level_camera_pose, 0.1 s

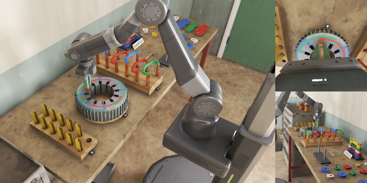R -201 780 895, -1 100 0, 30 0 96, 13. Base. Camera 891, 3 67 74, 100 -5 0
R450695474499600500530500596013 B500500500

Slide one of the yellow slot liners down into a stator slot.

R450698474499600500530500596011
